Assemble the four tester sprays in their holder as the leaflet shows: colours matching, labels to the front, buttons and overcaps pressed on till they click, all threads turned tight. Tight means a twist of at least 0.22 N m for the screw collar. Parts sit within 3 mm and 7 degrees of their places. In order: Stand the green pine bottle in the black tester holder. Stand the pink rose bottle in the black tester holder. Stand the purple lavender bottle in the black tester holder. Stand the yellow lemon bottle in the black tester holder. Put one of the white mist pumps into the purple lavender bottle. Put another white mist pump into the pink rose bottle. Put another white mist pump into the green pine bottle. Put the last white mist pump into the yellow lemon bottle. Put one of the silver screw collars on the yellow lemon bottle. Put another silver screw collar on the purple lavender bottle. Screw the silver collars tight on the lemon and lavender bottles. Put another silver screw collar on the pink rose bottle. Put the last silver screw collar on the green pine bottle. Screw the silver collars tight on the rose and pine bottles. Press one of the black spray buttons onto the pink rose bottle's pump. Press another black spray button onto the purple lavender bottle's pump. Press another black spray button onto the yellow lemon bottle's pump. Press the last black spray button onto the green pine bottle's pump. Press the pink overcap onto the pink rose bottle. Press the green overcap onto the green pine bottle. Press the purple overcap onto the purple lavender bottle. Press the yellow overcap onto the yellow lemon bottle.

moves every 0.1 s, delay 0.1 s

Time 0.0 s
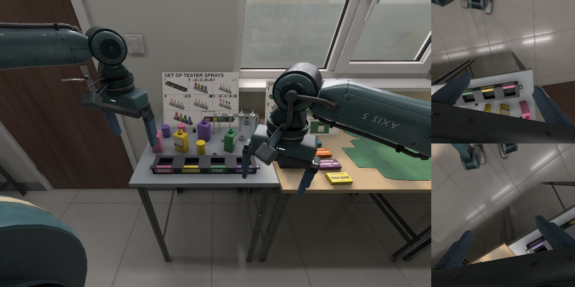C537 R532577323500600501409500541110e593533280 L448569352500600499408500540110e393509303 E523537

hold
B503501502
B510503506
B519505512
B529508519
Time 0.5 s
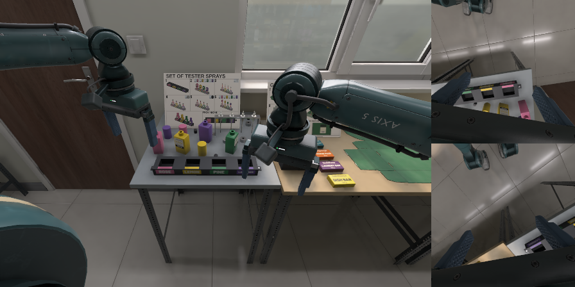C537 R532577323500600501409500541110e593533279 L448569353500600500408500540110e393509303 E523537

B538510524
B545513529
B551515533
B556516536
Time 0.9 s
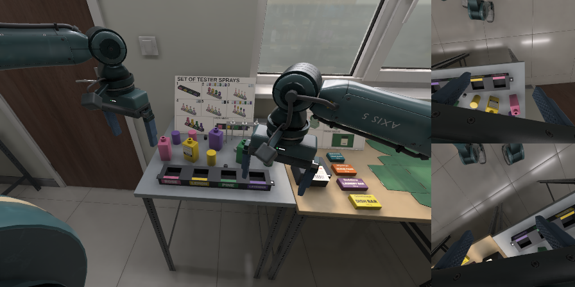C537 R532577323500600501409500541110e593533276 L448569353500600500408500540110e393509301 E523537

B561517539
B563519541
B564519542
B562519540
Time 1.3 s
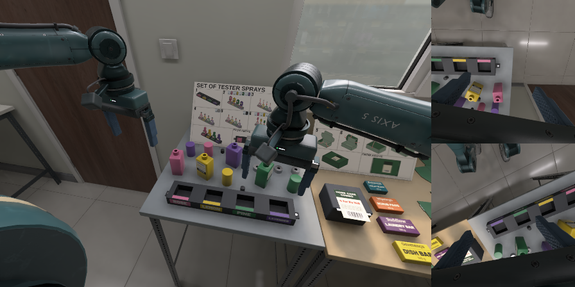C537 R532577323500600500409500541110e593533274 L448569352500600499408500540110e393509301 E523537

B560518539
B557517537
B553515535
B548513531
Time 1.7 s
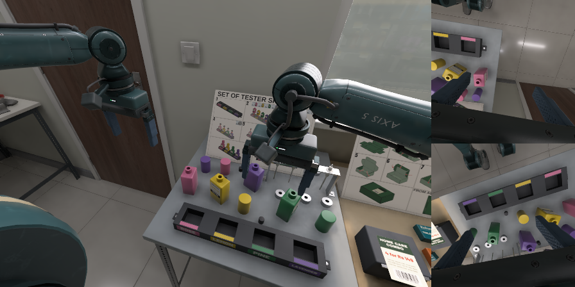C537 R532577323500600500409500541110e593533275 L448569352500600499408500540110e393509301 E523537

B540511526
B531509520
B522506514
B514504509
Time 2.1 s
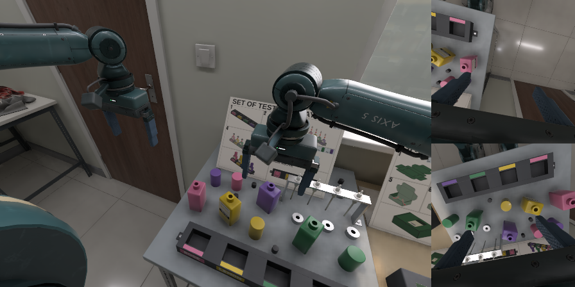C537 R532577323500600500409500541110e593533278 L448569352500600499408500540110e393509302 E523537

hold
hold
hold
hold
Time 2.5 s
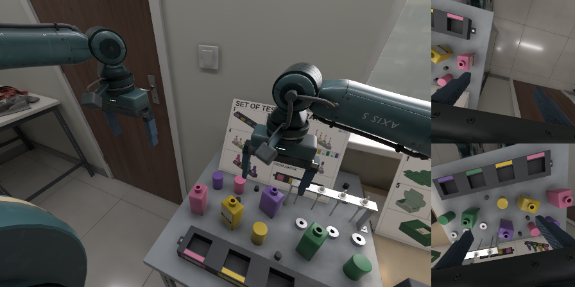C537 R532577323500600500409500541110e593533280 L448569353500600499408500540110e393509303 E523537

hold
hold
hold
R500501500 L500501500
R500507500e500506500 L500507500e500506500
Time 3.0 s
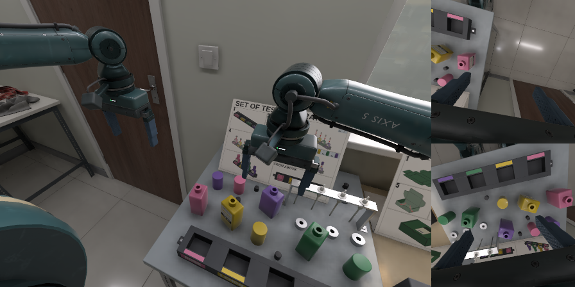C537 R532577323500600501409500541110e593533280 L448569352500600499408500540110e393509303 E523537

R500515500e500515500 L500515500e500515500
R500521500e500521500 L500521500e500521500
R500524500e500523500 L500524500e500523500
R500524500e500523500 L500524500e500522500
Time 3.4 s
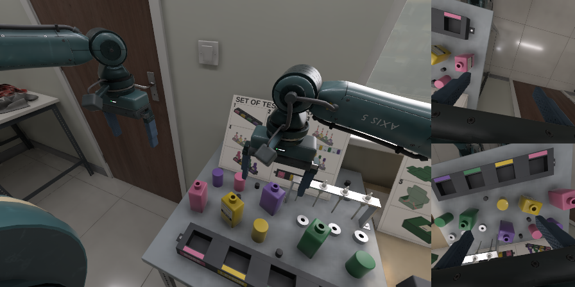C537 R532578323500600500409500541110e593533280 L448570352500600499408500540110e393509303 E523537

R500521500e500522500 L500522500e500522500
R500515500e500517500 L500515500e500519500
hold
hold
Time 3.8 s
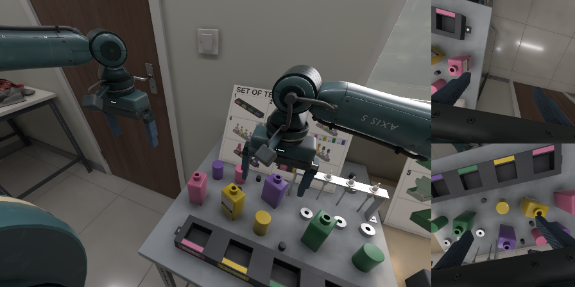C537 R532578323500600500409500541110e593533280 L448570352500600499409500540110e392510303 E523537

hold
hold
hold
E497501
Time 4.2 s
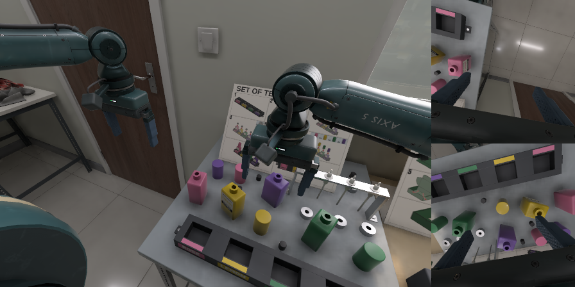C537 R532577323500600501409500541110e593533280 L448570352500600499408500540110e392510303 E523537

E479507
E451516
E425524
E417526
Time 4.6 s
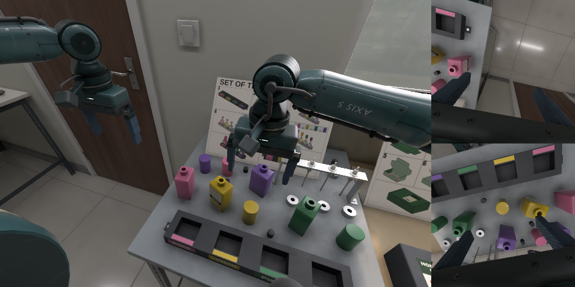C539 R520577326500600500404500530110e586532291 L434569346500600499404500529110e385509290 E516539

E432521
hold
hold
hold
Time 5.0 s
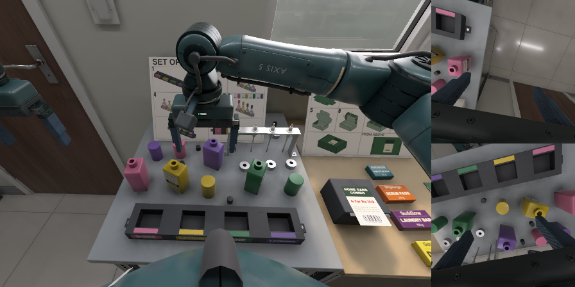C544 R494575329500600500400500503110e567531313 L405567325500600499400500502110e373507258 E501544

hold
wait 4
L499500501501499500500
L498501501502498500500
L497502502503497501500
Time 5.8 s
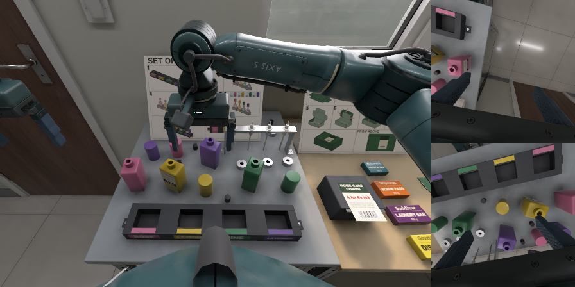C544 R493575329500600500400500502110e566531314 L404567324500600500400500500110e373507256 E500545

L495503503504495501500
L494503504505493501500e499501494
L493503504506492501500e498502492
L492503506508492501500e497504491
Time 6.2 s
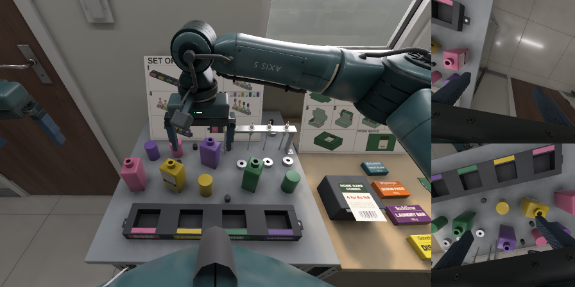C544 R493575329500600500400500502110e566531314 L402568325498600506400499493110e372508254 E500545

L492505507509491500500e496505490
L492505508510490500500e496507490
L493504510512491500500e495509488
L493504512514491500500e496510490
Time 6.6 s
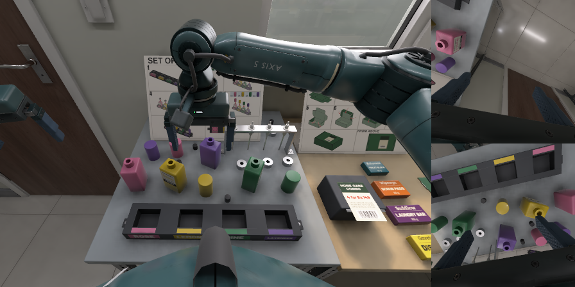C544 R493575329500600500400500502110e566531314 L399570328496598519402500479110e370511250 E500545

L495503514515492500500e495511489
L498501517517493499500e495512489
L502498518519495498500e496513489
L506496519520498498500e496514490
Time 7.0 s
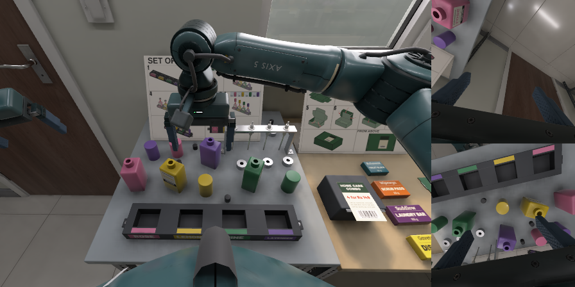C544 R493575329500600500400500502110e566531314 L397571335494591541406508468110e368516245 E500545

L512493520522500497500e496516491
L519489521523504496500
L526484521524508497500
L531478519524513499500e497516496
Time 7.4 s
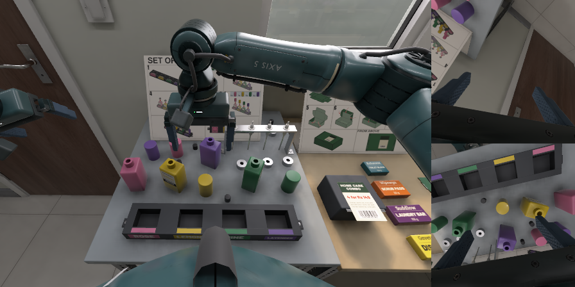C544 R493575329500600500400500502110e566531314 L401569342497576565407521471110e366522241 E500545

L536472518526519503500e498518499
L539466516528524510500e498518502
L539463513531528519500e498515503
L540459509535530529500e499513505
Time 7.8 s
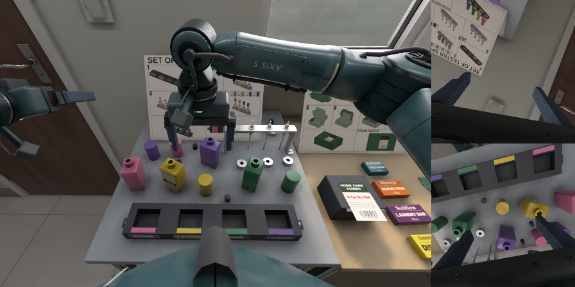C544 R493575329500600500400500502110e566531314 L418556352518542589403522510110e365530241 E500545

L538461503537529536500e500512508
L535465498538526539500e500511508
L533471494538523539500e500511509
L532477491539520539500
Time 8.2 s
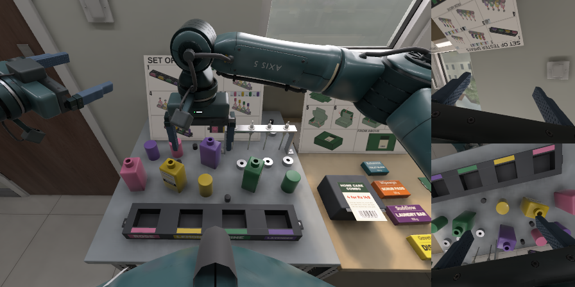C544 R493575329500600500400500502110e566531314 L435539353547508588422457546110e365535244 E500545

L531484488540518539500
L531490485541518540500
Re500500499 L530495482542518539500e501502512
L529502480543518538500e501501513
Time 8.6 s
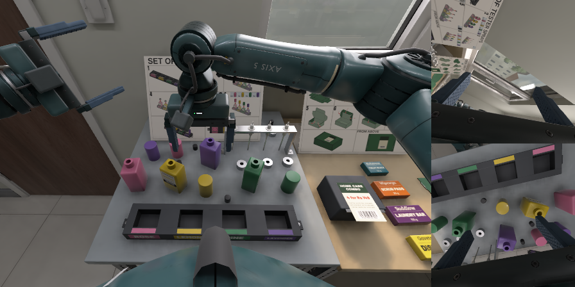C544 R493575329500600500400500502110e566531314 L449532347571494570476404515110e366540248 E500545

L527507479543518537500e501501513
L524514478543519536500e501500512
L519520478543520535500e502498513
L514525480542521533500e502497512
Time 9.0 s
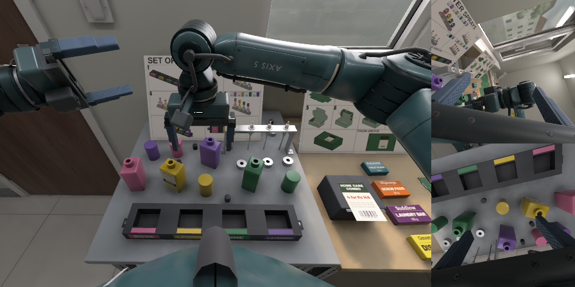C544 R493575329500600500400500502110e566531314 L461535338590502544526418450110e367539254 E500545

L509528482540522531500e502497512
L504530483538524530500e502494513
L498532485537525530500e502493512
L493532488535526529500e502494511
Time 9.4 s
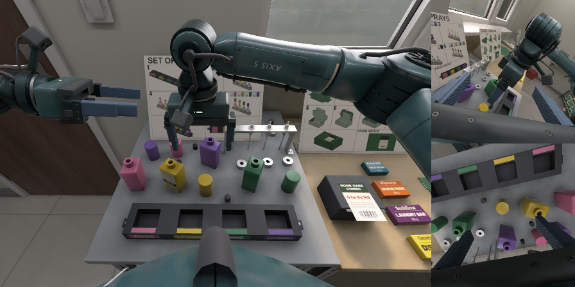C544 R493575329500600500400500502110e566531314 L465547329594527520526480405110e368537259 E500545

Re499500500 L488532491532526528500e503492511
L483531494529527527500e504491510
L478528496526527525500e504491509
L475525498523527524500e503490507
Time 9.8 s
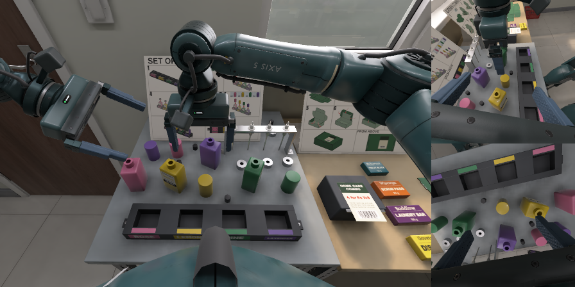C544 R493575329500600500400500502110e566531314 L460561325581559505482532407110e369534263 E500545

L472522500520526524500e503490507
L471518501516525523500e503491507
L469514502513524521500e503491506
L469511503511522520500e503490505
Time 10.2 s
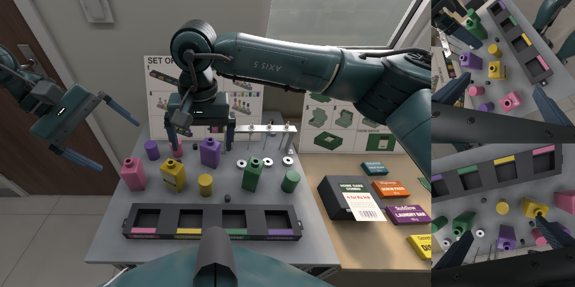C544 R493575329500600500400500502110e566531314 L448571325556583500436543437110e370530266 E500545

L470508503509521519500e503488504
L471505503507519518500e503491504
L472502504505517516500e502493503
L474501503504515514500e502493502
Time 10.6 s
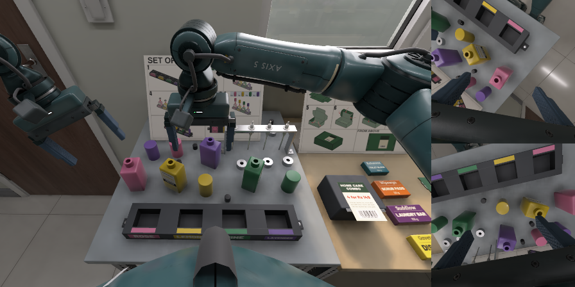C544 R493575329500600500400500502110e566531314 L435574326533595499411530465110e371526268 E500545

L477499503503513513500e502493502
L480498502501510511500e502494502
L483498501501509510500e502495502
L486498501501507508500e502496502
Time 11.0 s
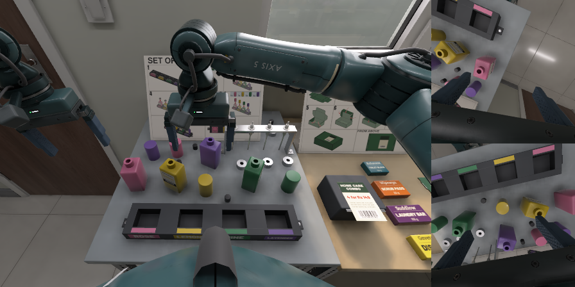C544 R493575329500600500400500502110e566531314 L424574328512599499402512487110e372523268 E500545

L490498501500505506500e501497501
L493499501500503504500e501498501
L497499500500502502500
L499500500
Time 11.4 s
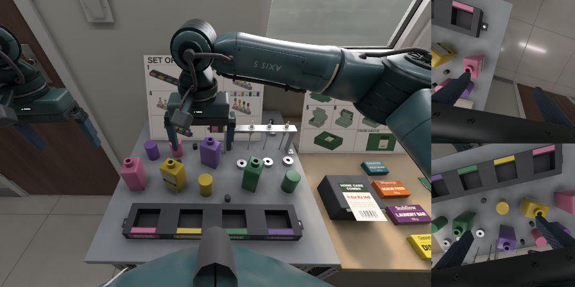C544 R493575329500600500400500502110e566531314 L418573328500600500400500497110e373521269 E500545

hold
hold
hold
R513503503500504500460 L512505504500499500460
R527507505500509500460 L525511508500498500460
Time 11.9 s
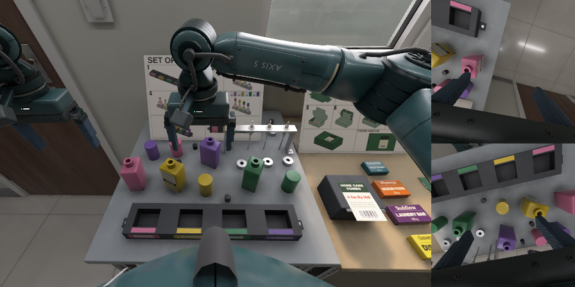C544 R493575330500600500400500502110e566531314 L419574329500600500400500498110e373521269 E500545

R538511508500513500460 L536516512500498500460
R544512509500515500460 L540520513500498500500
R547512509499515500500 L537521512500498500500e520497530
R547513508499515499500 L530521510501498499460e518498524
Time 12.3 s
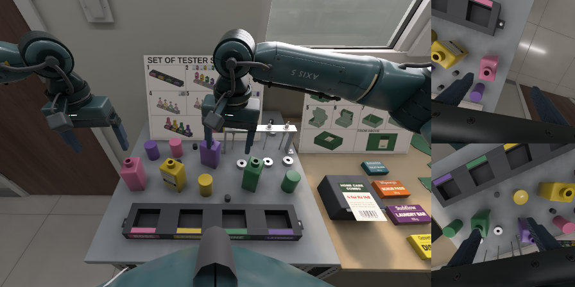C544 R511579333499600501403499523076e580534311 L435582334499600499400499495096e379520280 E500545

R540514507500514499500 L517518506501499499468
R531515506500511500500 L507515502
R518515504500507500500 L502509501
R507514501500504499500
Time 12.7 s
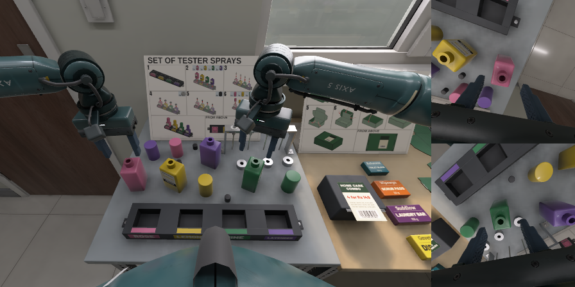C544 R526585336500600500408499539059e595537305 L441589336500600500400500493064e385520288 E500545

R501508500 L499500500500499500500
R500502500500500500500
R500500500
hold
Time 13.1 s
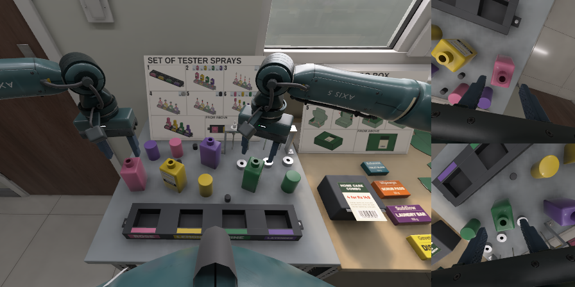C544 R528589336500600500410500543059e596539304 L441589336500600500400500492059e385521288 E500545

R500502500 L500502500
R500512500500502500500 L501512500500501500500
R500523501500503500500 L501523500
R500528501500503500500 L501528501500501500500
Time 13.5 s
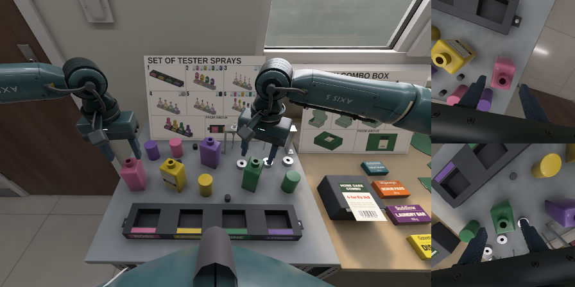C544 R528593336500600500410500544059e596540304 L441593336500600500400500493059e385522288 E500545

R500529500 L500528501
R500524500 L500524500
R500518500 L500518500
R500509500 L500510500
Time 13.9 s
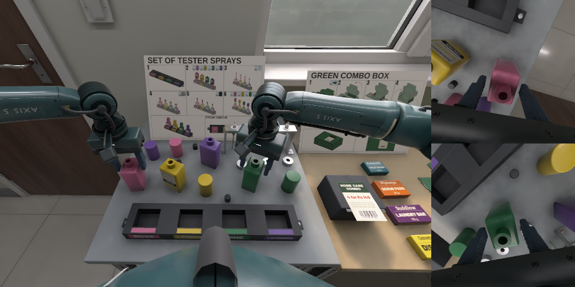C544 R528603336500600500411500546059e596546304 L441603336500600500400500494059e386526290 E500545

R500503500
hold
hold
R500499500500500500480
hold
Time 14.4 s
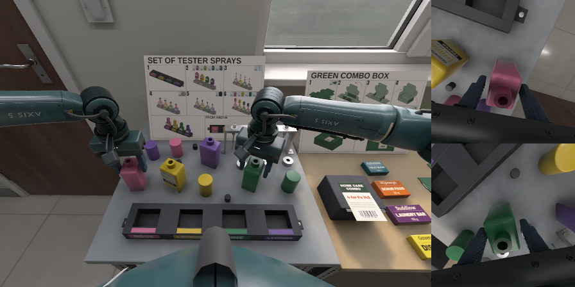C544 R528606336500600500411500546058e596547304 L441606336500600500400500494059e386528291 E500545

hold
hold
R500498500500501500500
R499488499500505500500
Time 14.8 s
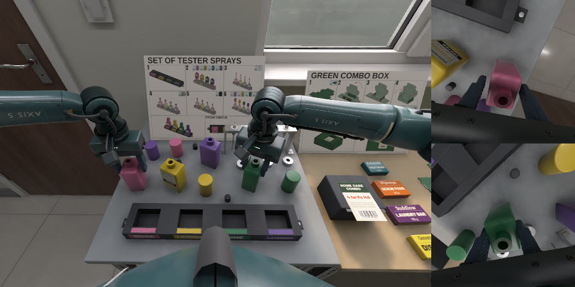C544 R528605336500600500411500546044e596547304 L441606336500600500400500494059e386528291 E500545

R498478496500510500492
R492474484500520500500
R486474472500530500500
R482478464500535500500e495488504
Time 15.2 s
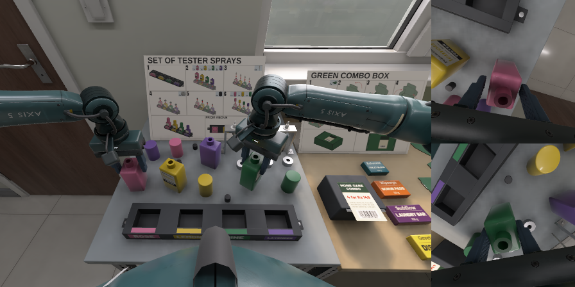C544 R525596331500600500425500566044e596544304 L441606336500600500400500494059e386528291 E500545

R480483460499536500500e490490506
R480487459499536500500e487495507 Le500498500
R481489461499534500500
R483497467500530500500
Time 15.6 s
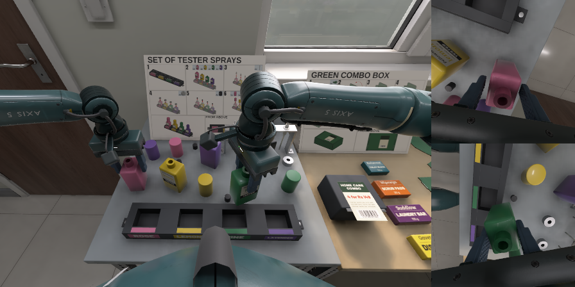C544 R517589314500600500469500595044e592540306 L441606336500600500400500494059e386527291 E500545

R488507475500524500500
R493512486499516500500
R497513494499509500500
R500508499500504500500
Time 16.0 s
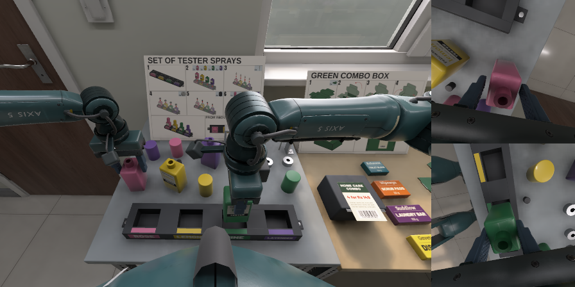C544 R512592305500600500500500600044e587542309 L441606336500600500400500494059e386527291 E500545

hold
hold
R500500500
R500501500
R500504500
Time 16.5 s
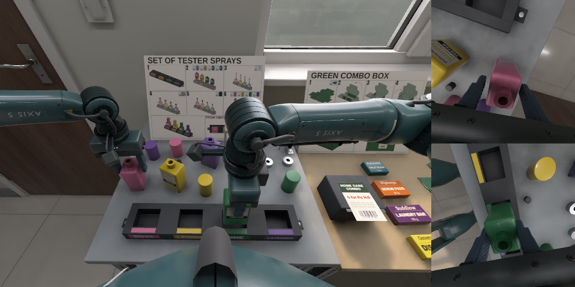C544 R512593305500600500502500600044e587543308 L441606336500600500400500494059e386527291 E500545

R500507500
R500508501
R500510501
R500512500
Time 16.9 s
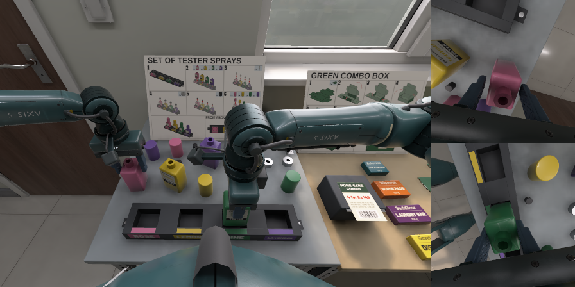C544 R512596305500600500502500600044e587544308 L441606336500600500400500494059e386527291 E500545

R500514499
R500514500
R500512500
R500509500
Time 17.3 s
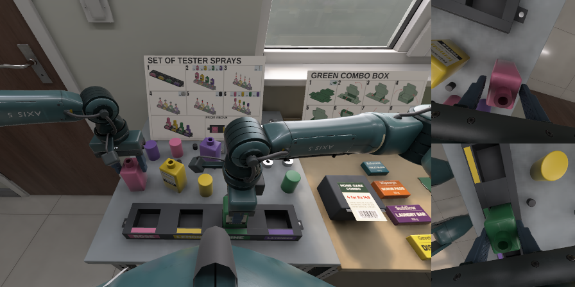C544 R512603305500600500502500600044e587547308 L441606336500600500400500494059e386527291 E500545

R500505500
R500502500
hold
hold
R500500500
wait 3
R500500500500500500529 L500500500500500500479
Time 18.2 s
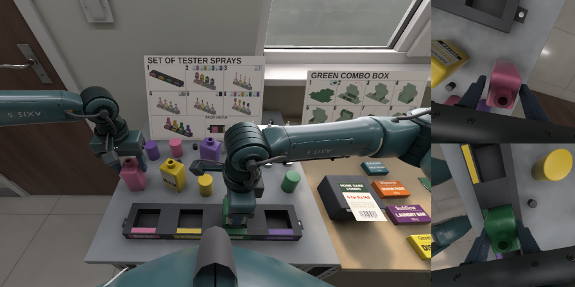C544 R512604305500600500502500600044e587549308 L441606336500600500400500494059e386527291 E500545

hold
hold
hold
hold
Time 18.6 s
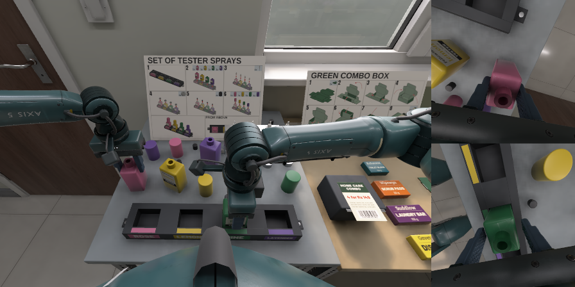C544 R512604305500600500502500600063e587549308 L441606336500600500400500494044e386527291 E500545

hold
R500495500 L500500500500500500492
R500484500
R499473501500498500500
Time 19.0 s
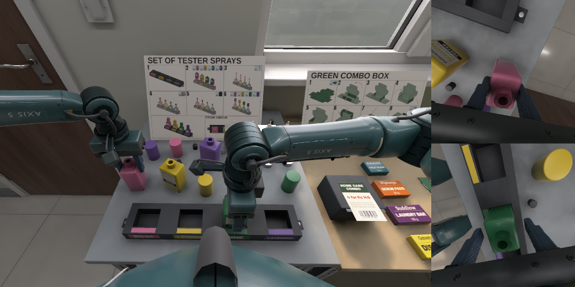C544 R512603305500600500502500600073e587548308 L441606336500600500400500494044e386527291 E500545

R498467505500494500500
R496470514500487500500 L500496499500499500500
R491479529500480500500 L501487499500495500500
R487488541500475500500 L503480496500488500500
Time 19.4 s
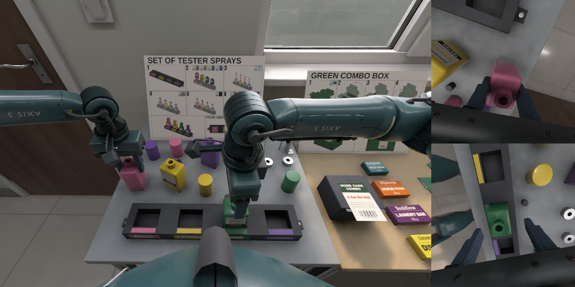C544 R511590308500600500491500600073e586541309 L441605336500600500400500493044e386527291 E500545

R486493548500473500500 L507476487500476500500
R485496550500472500500 L511476479500467500500
R485497549500472500500 L514481473500463500500e496489493
R485498549501472500500 L516486469500461500500e498490495
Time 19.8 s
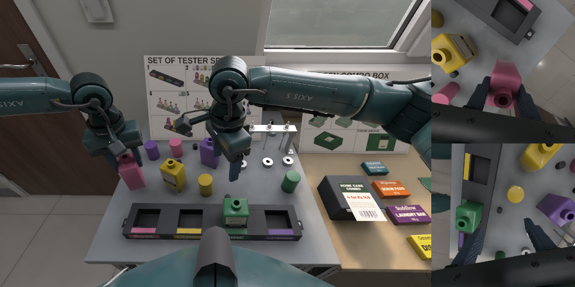C544 R505586328500600499453501588073e578539312 L444596330500600500408500461044e384523288 E500545

R486498549501472500500 L517488468500461499500e500489496
R487499547501474500500 L518489468499462499500
R488502541501477500500 L518490468499462500500
R491506530501483500500 L516494470500464500500
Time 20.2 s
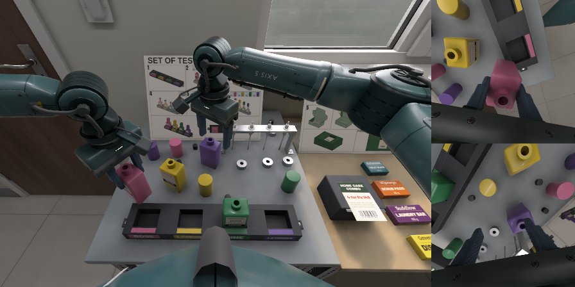C544 R499585349500600499421501561073e565537314 L452590316500600501446501416044e384518286 E500545

R495511516501490501500 L513503476500468499500
R498512506501495501500 L509510483499475499500
R500507502501498500500 L505513491499484500500
L501511497500492500500
